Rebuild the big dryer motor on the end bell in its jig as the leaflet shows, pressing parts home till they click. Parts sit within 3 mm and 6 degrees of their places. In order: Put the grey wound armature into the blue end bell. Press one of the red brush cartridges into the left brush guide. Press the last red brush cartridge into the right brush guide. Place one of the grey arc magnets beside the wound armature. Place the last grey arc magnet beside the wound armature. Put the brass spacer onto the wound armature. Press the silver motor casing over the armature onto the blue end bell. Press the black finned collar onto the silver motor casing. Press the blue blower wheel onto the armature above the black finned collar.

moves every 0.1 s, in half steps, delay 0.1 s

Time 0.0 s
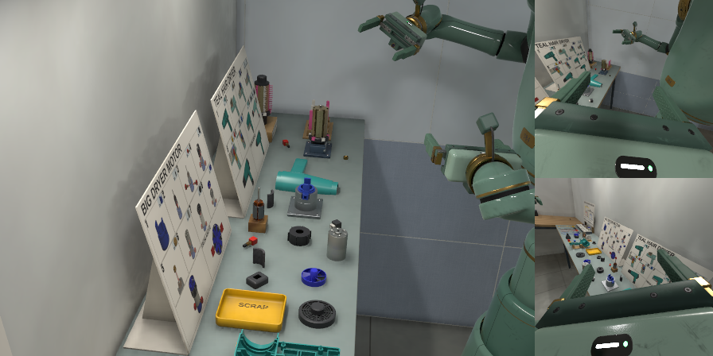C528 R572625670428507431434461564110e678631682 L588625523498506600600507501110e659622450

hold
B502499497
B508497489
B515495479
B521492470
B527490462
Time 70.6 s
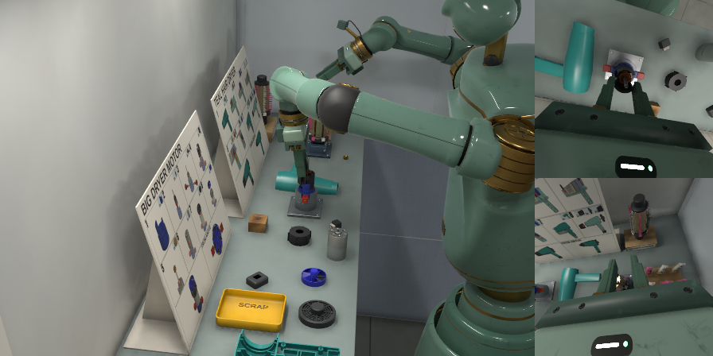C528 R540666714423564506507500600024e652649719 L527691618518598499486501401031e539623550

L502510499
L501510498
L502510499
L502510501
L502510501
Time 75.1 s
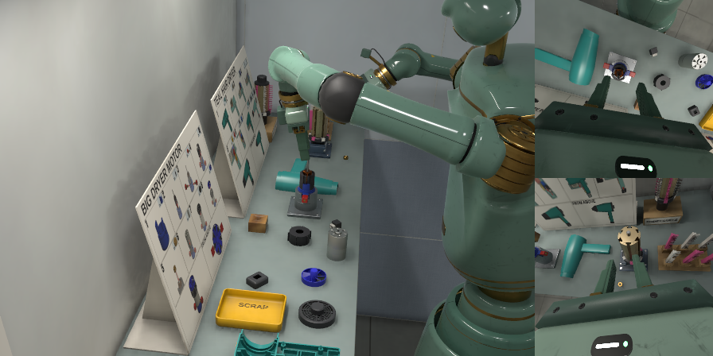C528 R558684698423564494492500600030e670661707 L529677614523597503497504400046e539615545

R527588470498496499500 L518504457510466484500
R522576471 L518506457510466484504
R520558472 L518506457510466486500
R514542477 L518506457510466486500
R510524486 L518504457510466484500
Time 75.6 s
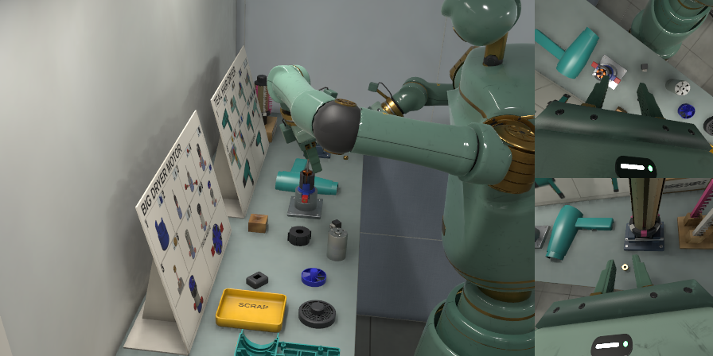C528 R563704691423564492489500599030e678667698 L533678603531593520528512405050e535621524

R504510493 L518506457510466484500
L516504457510466486500
L516506457510466486500
L516504457510466484504
L516506457510466484500
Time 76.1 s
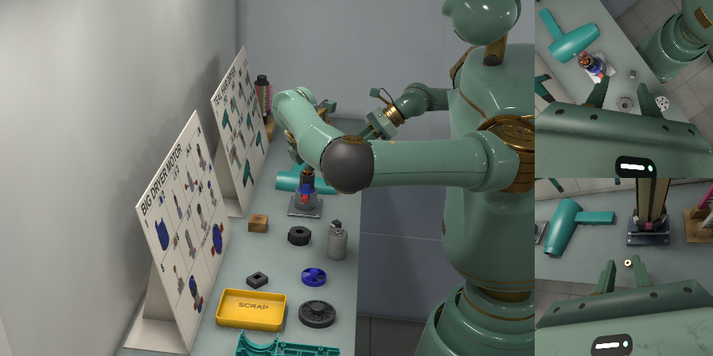C528 R564706690424564492489500599030e679668696 L537680592533586539557514419050e538628502

L516504457510466486500
R502500501 L514504456510466486500
L514504456510466484500
L514506456510466484500
L514506456510466486504
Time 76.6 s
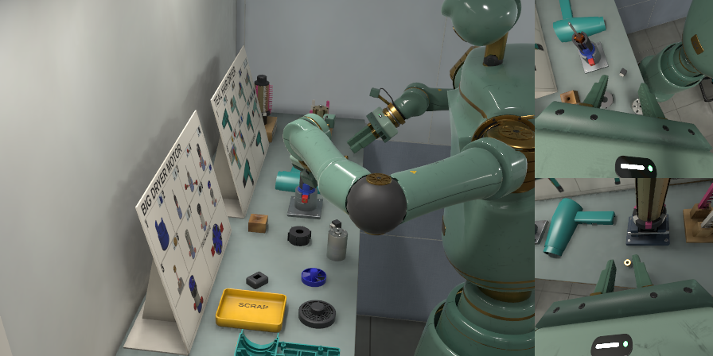C528 R564707690424564492489500599030e679668696 L540681580529577557581511442054e547635482

L514506454510466486500
L514504456512466487500
L511504457512468487500
L511504459510468486500
L510504463508468486500
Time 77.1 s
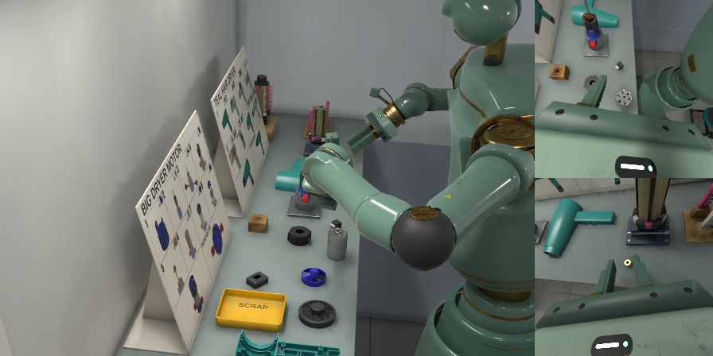C528 R564707690424564492489500599030e679668696 L543682569519568571595505471058e562640466

L508504469507476489500
L507502475506484493500
L504500485
hold
hold
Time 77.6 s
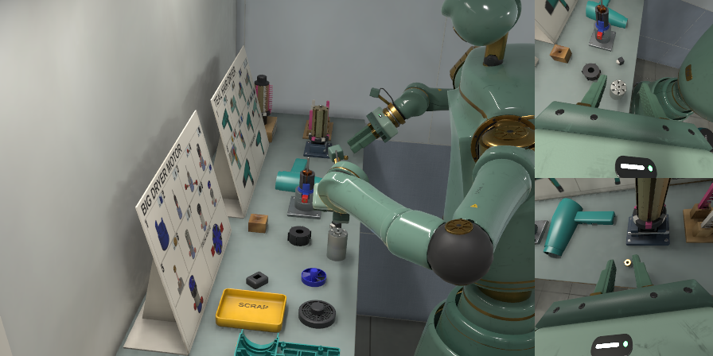C528 R564707690424564492489500599030e679668696 L545683563511563577599499486058e574640458

hold
R498502499
R494504500
R492508500
R494508500
R494508500
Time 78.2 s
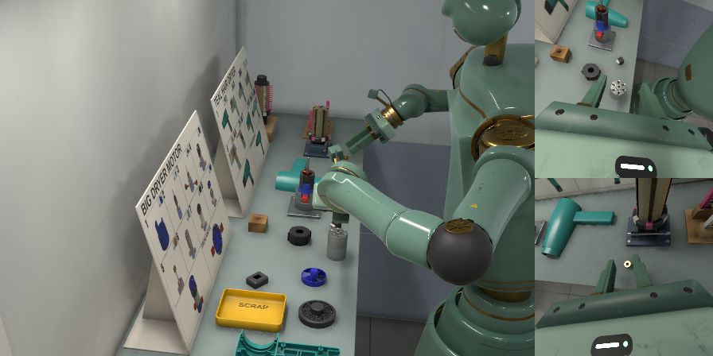C528 R563708690424564492489500599030e677669697 L545683563511563577599499486058e573640458

R494508500500498500500 L502500501
R492508500
R494508500
R493508502
R494508500e492500506
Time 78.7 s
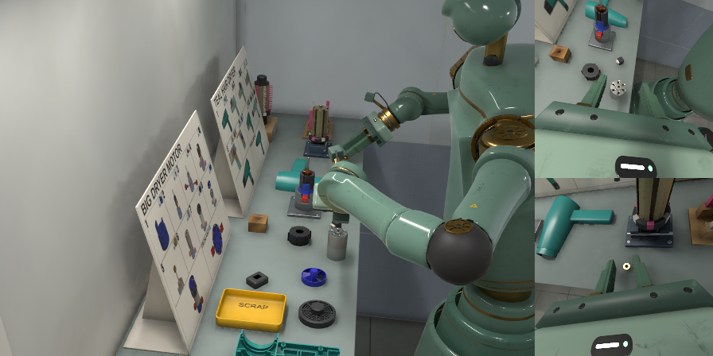C528 R561710690424564491488500599030e675671698 L545683563512563577599499486058e573640458

R496510501
R498512499
R500510500
R500510500
R500510500
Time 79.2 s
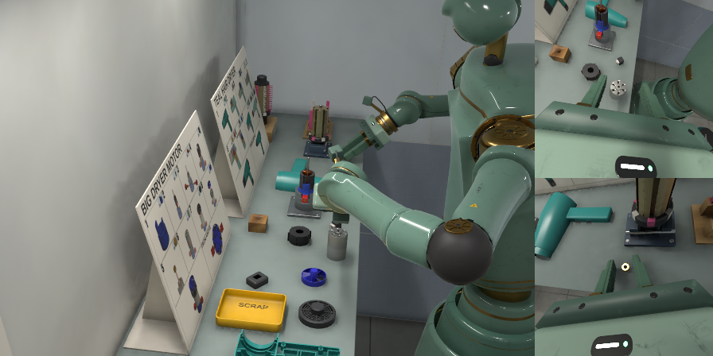C528 R560713690424564491489500599030e674671698 L545683563512563577599499486058e573640458

R500510500
R500500500
hold
hold
hold
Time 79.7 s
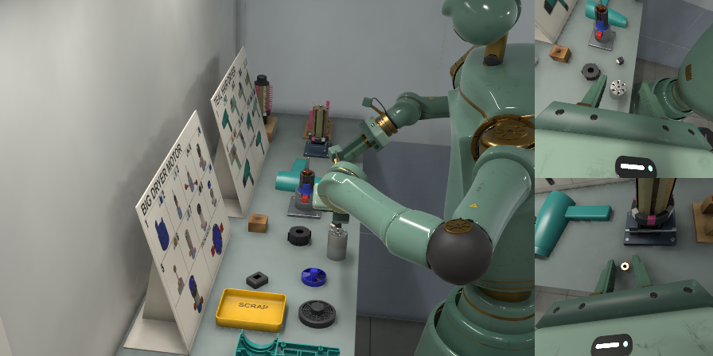C528 R560714690424564491489500599030e674672698 L545683563512563577599499486058e573640458

hold
hold
R500500500500500500470
hold
hold
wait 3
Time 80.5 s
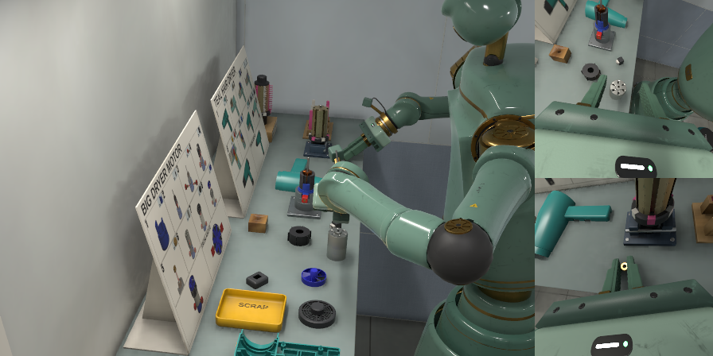C528 R560714690424564491489500599012e674672698 L545683563512563577599499486058e573640458

R501476498
R496454491501498498500
R482448466501488498500
R466452439500478500500
R451456421499470502500
